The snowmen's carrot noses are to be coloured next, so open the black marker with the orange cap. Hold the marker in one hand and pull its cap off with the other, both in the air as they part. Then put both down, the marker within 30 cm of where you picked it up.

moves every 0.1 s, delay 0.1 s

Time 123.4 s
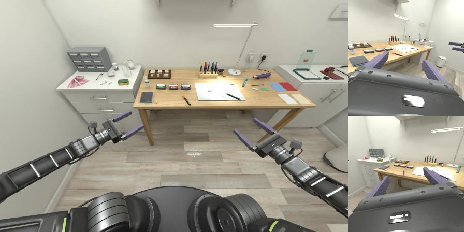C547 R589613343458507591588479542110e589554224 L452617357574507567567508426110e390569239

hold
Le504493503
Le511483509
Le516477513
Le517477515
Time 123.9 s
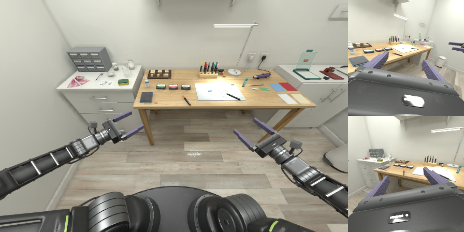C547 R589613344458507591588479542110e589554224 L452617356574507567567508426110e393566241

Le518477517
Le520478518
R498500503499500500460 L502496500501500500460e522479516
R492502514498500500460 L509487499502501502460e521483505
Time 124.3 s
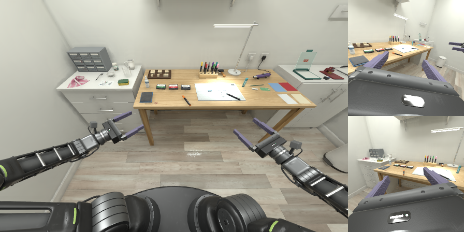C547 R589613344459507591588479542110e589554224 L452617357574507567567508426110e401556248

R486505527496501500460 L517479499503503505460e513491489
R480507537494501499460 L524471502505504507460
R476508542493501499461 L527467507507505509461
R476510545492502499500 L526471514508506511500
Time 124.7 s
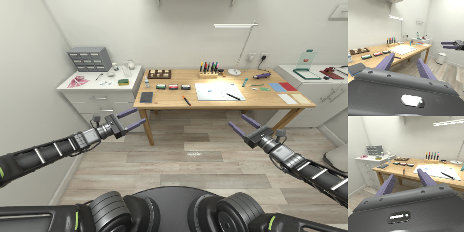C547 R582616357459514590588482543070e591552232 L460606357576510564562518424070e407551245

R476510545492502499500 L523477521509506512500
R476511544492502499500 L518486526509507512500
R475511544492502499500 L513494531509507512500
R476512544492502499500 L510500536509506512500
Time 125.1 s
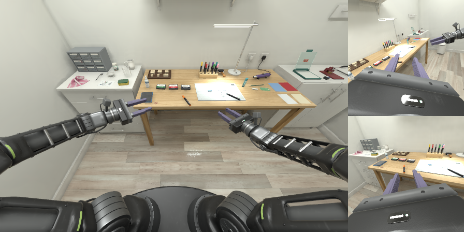C547 R571620376461525589589486543044e588546253 L469598367580517558549539422044e411548251

R476512544492502499500 L508505539509506512500
R476512544492502499500 L507510541509506512500
R476513543493502499500 L505515542508505511500
R475513542493501500500 L504520542508505510500e524516551
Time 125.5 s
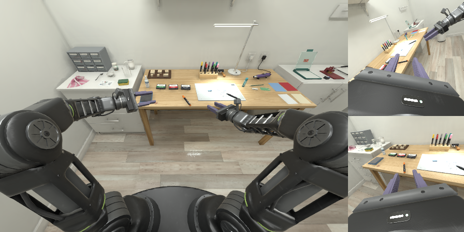C547 R560626396463537585590490543044e571542276 L473602385581525552532557424044e436541276

R475514542493501500500 L503523541507505509500e506521544
R476515543493502499500 L502523540506504508500e500523540
R476515542493502499500 L502524540506503508500e501525537
R477516541493502499500 L503525539506502507500e500527535
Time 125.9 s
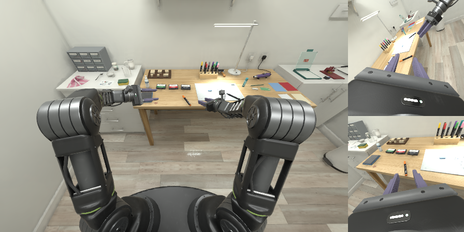C547 R550633415464546581590494543044e557547294 L475612403582532548517567428044e443550297

R478518542493502499500 L504526538506502506500
R478519542493502499500e476530535 L505527537505502506500
R479521541494502499500e477534534 L506528536504502506500
R480523540495501500500e481540533 L508529535504501505500
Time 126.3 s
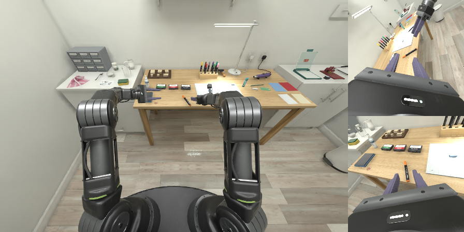C547 R540642433467556576591498541044e547558309 L478625420581536546506574432044e444563313

R483524537496501500500 L509528532503500504500
R487523529497501500500 L509523527502500503500
R492518520 L506516519502500502500
R497509510 L502507509
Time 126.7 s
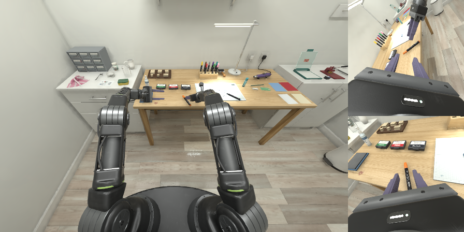C547 R533651447467560573591500541044e540575321 L481636432580539546500576435044e447580324

hold
hold
hold
hold
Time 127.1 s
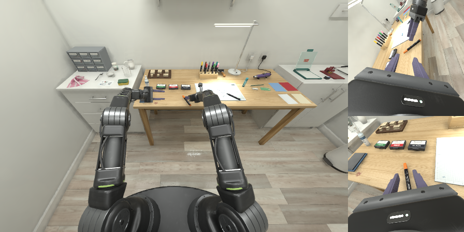C547 R532654450468560573591500540044e540578323 L482638435580539546500576436044e446583325

hold
R500498499 L500498499
R501498499 L500498498
hold
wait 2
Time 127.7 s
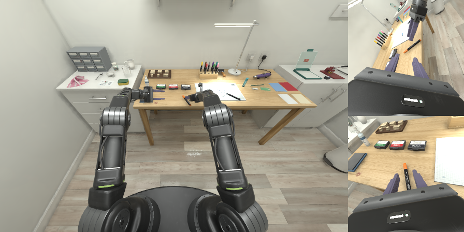C547 R533653450468560573592500540044e540578323 L482638435580539546500576436044e446583325

R496508504
R493517510 L500499499
R493522512
R494522510
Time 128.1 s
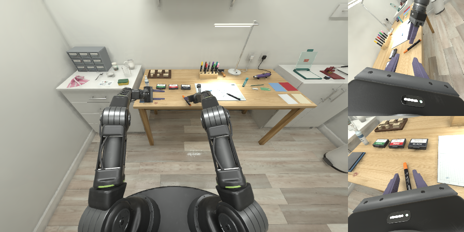C547 R531657452467560573591500540044e540583325 L482637435580539546500576436044e447583325

R496518506
R498512503
R500506501
hold
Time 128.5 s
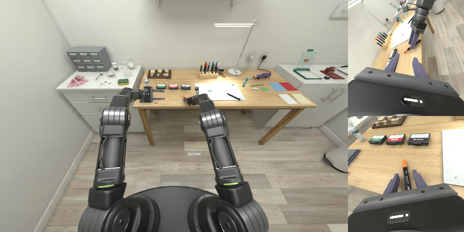C547 R529666456468560573591500540044e541591328 L482637435580539546500576436044e446583325

hold
R500498499500500500460
R500498499500500500460
R500499499500500500460
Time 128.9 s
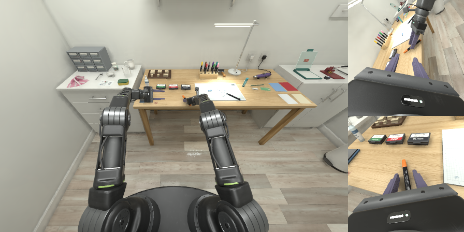C547 R529666456468560573592500540044e541592328 L482637435580539546500576436044e446583325

hold
hold
R500499498500500500466
hold
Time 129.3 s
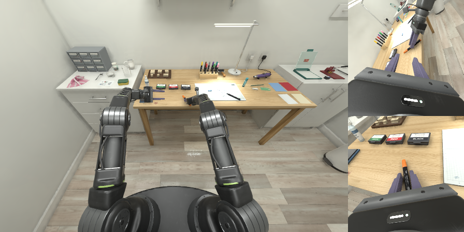C547 R529666456468560573592500540021e541592328 L482638435580539546500576436044e446583325

hold
hold
hold
R500486498502497498500 L501499499
R499474497504494497500e500488496 L503499499
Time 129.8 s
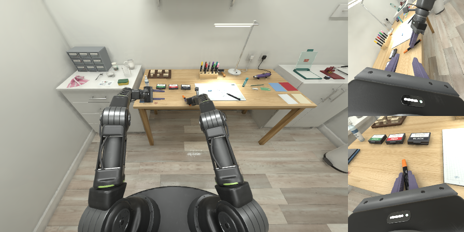C547 R529666456468560573592500540015e540592328 L482638435580539546500576436044e446583325

R498473495507491496500e502487496 L504500498
R497478495509488495500 L505501499
R496483494510486494500 L506501499
R497487493510486493500 L507500499
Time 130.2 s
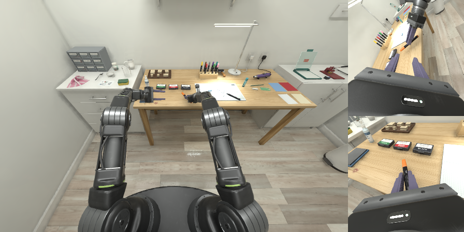C547 R528656454462555574585490552015e542585326 L483638435580539546500576436044e447583325

R497489493510486494500 L508501499
R496491493510486494500 L509501499
R496492493510486494500 L510502499
R496493493510486494500 L510502499
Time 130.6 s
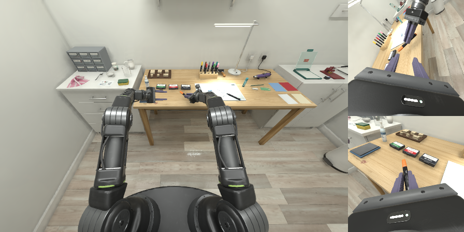C547 R526651452451549573570473566015e546583326 L487639435580539546500576436044e448583325

R496494493510486494500 L511502499
R496495492510486494500 L511502498
R496497492510485494500 L511502498
R497497492510485494500 L510502499
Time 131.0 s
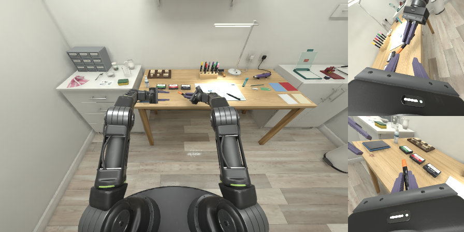C547 R525649449442544569555458573015e550584326 L491640435580539546500576436044e450583325

R497497492509486494500 L510502499
R496496492510486494500 L509501499
R496497492510486494500 L507501499
R496498492510486493500 L506502499
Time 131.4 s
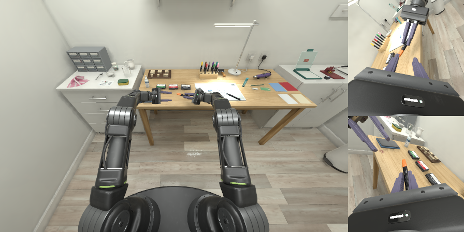C547 R523648446430540560530441575015e554589328 L496641435580539546500577436044e452583325

R497498492510486493500 L506501499
R497499492510487494500 L506500499
R498499493508489495500 L504500499
R497499493506490496500 L503500499
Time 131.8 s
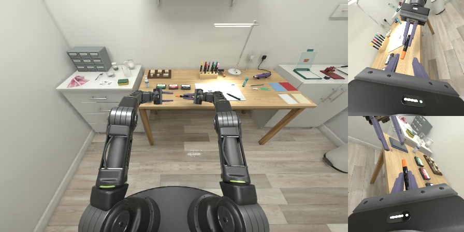C547 R522648443423539551508428568015e557594330 L498642435580539546500576436044e453583325

R499499495504494498500
hold
hold
hold
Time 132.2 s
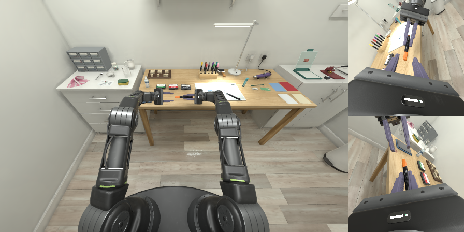C547 R521648441420539545499423564015e558598330 L499643435580539546500576436044e453583325

hold
hold
R499499499
hold
R499498498
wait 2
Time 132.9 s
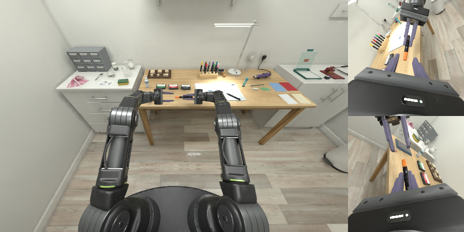C547 R521648441420539545500423564015e558598330 L499643435580539546500576436044e453583325

hold
L508503504501500500500
L517506509
L520508511
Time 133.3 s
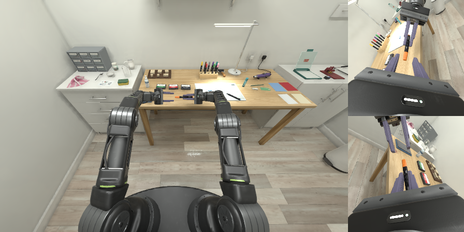C547 R521648441420539545500423564015e558598331 L501643436580539547500577436044e454584326

L519508510
L515507508
L511504505
L505501502
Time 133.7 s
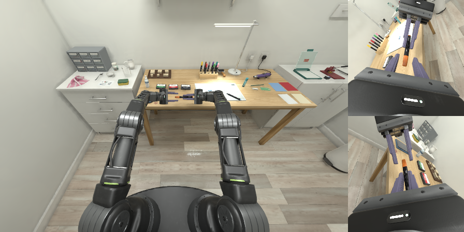C547 R521648441420539545500423564015e558598330 L509647441580539546500577436044e457593329

hold
hold
L500499499501500500460
L500499499501500500460
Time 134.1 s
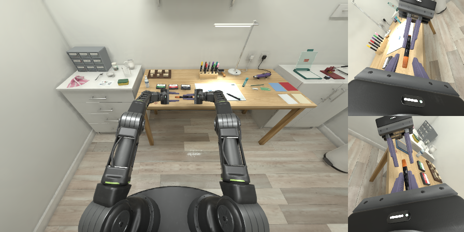C547 R521648441420539545500423564015e558598330 L510648441580539547500577436044e458594329

L499499499500500500460
hold
L500499498500500500460
L500499498
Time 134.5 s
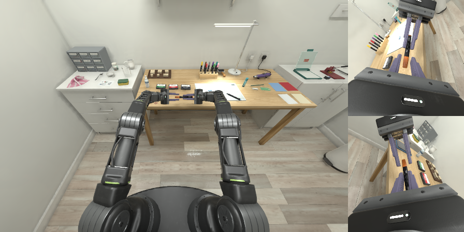C547 R521648441420539545500423564015e558598330 L510648442580538547500577436026e458595329

hold
hold
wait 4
L496499499
L492499499
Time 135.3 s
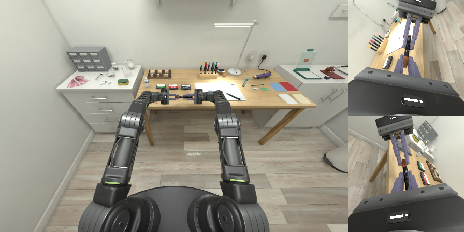C547 R521648441420539545500423564015e558598330 L510648441580538547500577436015e458594329

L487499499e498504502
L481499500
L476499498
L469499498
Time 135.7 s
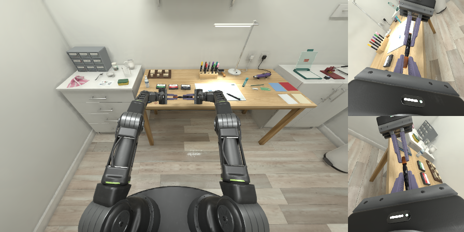C547 R521648441420539545500423564015e558598330 L505648442580538547500577436015e456595329

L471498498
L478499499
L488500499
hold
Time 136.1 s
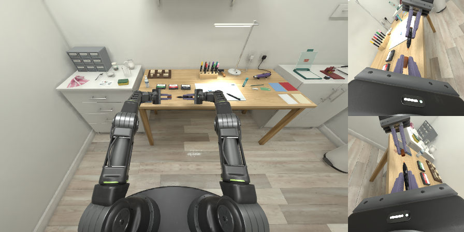C547 R521648441420539545500423564015e558598330 L494647442580538547500577437016e450595329

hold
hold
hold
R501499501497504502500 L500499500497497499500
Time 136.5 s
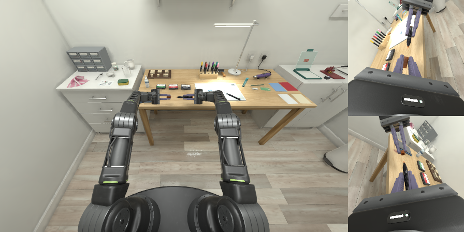C547 R521648441420539545500423564015e558598330 L493648442580538547500577436017e450596329

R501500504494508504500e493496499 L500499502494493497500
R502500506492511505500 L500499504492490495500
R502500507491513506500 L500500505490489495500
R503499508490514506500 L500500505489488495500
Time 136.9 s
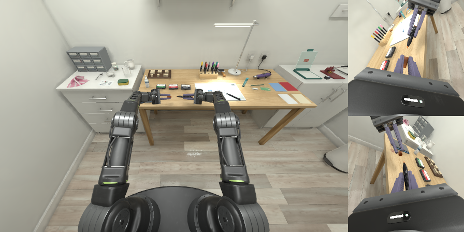C547 R521648443423538551510429570015e556595330 L493648443577539551510572431010e451593329

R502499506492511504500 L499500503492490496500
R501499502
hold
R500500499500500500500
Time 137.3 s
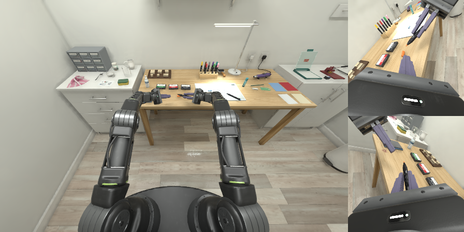C547 R522648446428540557525438574015e554592329 L493648445572541556523562425000e453590328

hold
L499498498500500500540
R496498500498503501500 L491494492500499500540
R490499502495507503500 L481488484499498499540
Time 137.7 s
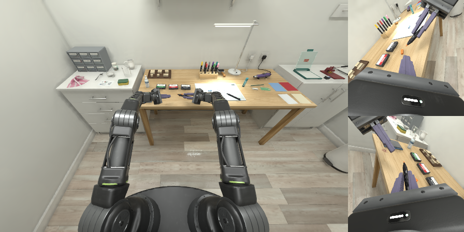C547 R522648446428540557525438574015e554592329 L492648445572541556523562425000e453589328

R484499505493510505500 L471481476497495497540
R482500506491513506500 L465478471494492496540
R481500506491514506500 L464477468491489495540
R481500506491514506500 L464478468490487494540e492461472
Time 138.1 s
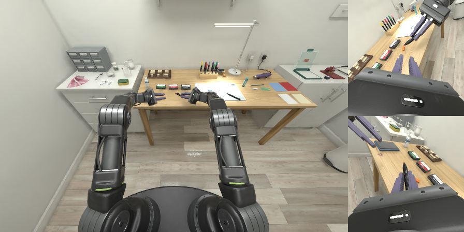C547 R516649449434541563540449576015e549588328 L481641435569541560531558425025e448574320

R482501506490514506500 L467480471490486494540
R482502506490514506500 L470481474489486494540
R482502506491514506500 L472482475489486493540
R481502505491513506500 L473483476489486493540
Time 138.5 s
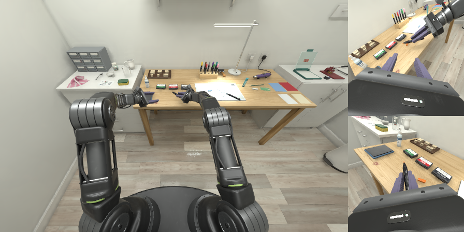C547 R508650452444545569560465572015e542585326 L466633423560544567552543426061e444558307

R481504505490513506500 L474485477489486494540
R482505505490514506500 L475485478490486494500
R482505505491514506500 L477485479490485494500
R482507505491514506500 L478486479489485494500
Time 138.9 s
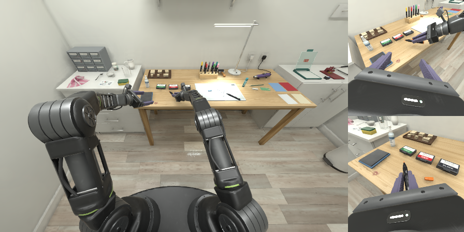C547 R500652455454551572577482562015e533587326 L455626413549549572571525434097e440548294

R482512506491514506500 L478486479489486494500
R482517505491513506500 L478487480490486494500
R487522503494510505500 L481488482491487494500
R493524501497506503500 L485490485492489495500
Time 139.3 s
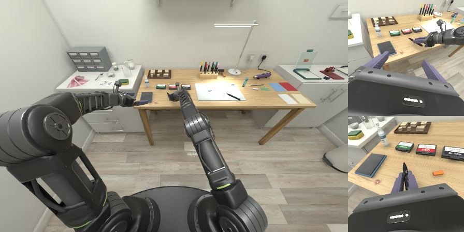C547 R491657458464558573588497546015e525597326 L445620404538556573586508449110e436543280

R498519500498503502500 L492494491495493497500
R500512499 L498497497
R501506499
R501501499
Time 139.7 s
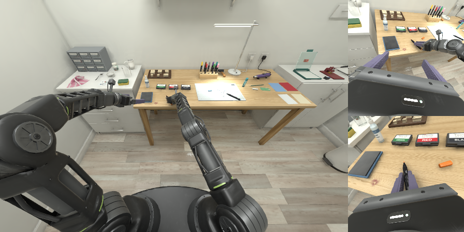C547 R489666458467560573591501541015e524605327 L440618400533560573591499459110e434541275

hold
hold
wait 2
R502500499 L502498498
hold
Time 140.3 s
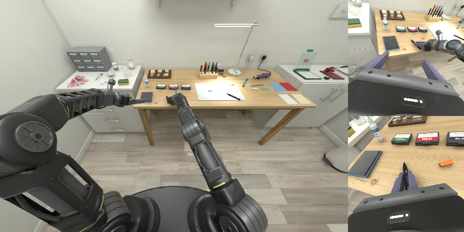C547 R489667458466560572591501541015e524605327 L440618400533560573591500459110e434541275

hold
hold
R501500499501500500514
hold
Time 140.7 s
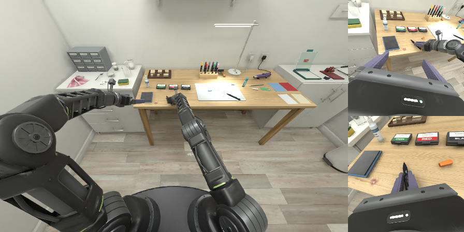C547 R490667458466560573591501541015e524605327 L441618400533560573591500458110e434541275

hold
hold
hold
hold
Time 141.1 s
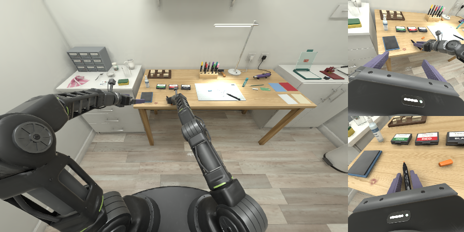C547 R490667458467560573591501541029e524605327 L441618400533560573591500458110e434541275

R502494498500500500537
R505482497
R509468497502501501500e498474494
R518459499504502502500e500468491
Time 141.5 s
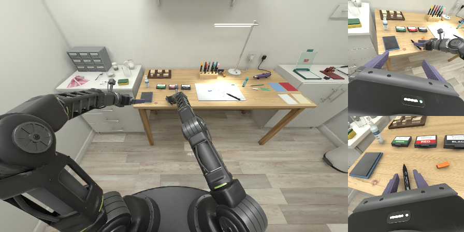C547 R491662458467559573591501541052e523602326 L441618400533560573591500458110e434541274

R526456502506503502500
R534458507508504502500
R537462512509505503500
R540467518510505504500
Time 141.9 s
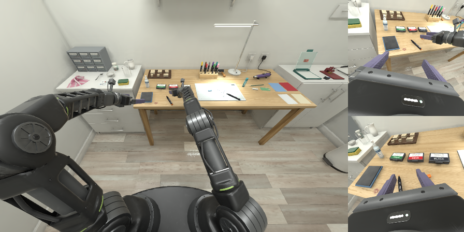C547 R503643460469550581593500536066e526587324 L441618400533560573591500458110e434541274

R538472520510505503500
R532479519509505503500
R522487515506504502500
R511494508503502501500 L501499499
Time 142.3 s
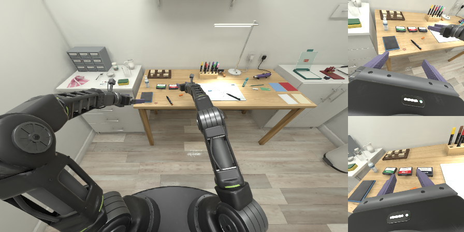C547 R518633469473538589596500529066e536586326 L441618400533560573591500458110e434541274

hold
hold
hold
hold
hold
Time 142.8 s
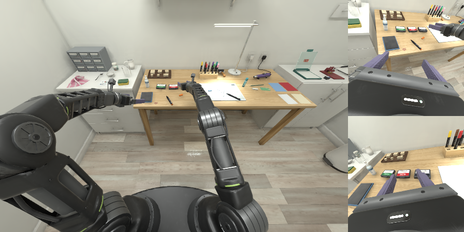C547 R519632470474536590596500528066e538588327 L441618400533560573591500458110e434541274

hold
R499499499
hold
hold
R501499498
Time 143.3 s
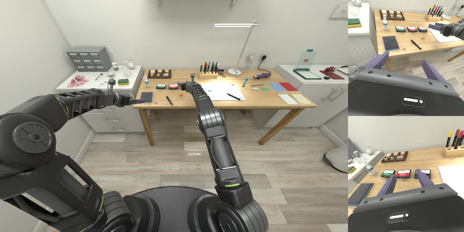C547 R519632471474536590596500528066e538588327 L441618400533560573591500459110e434541274

hold
R501502498e497506500 L501502499e505503503
R501509499e497513500 L501509499e505510503
R500518499e500520501 L501517499e503517502
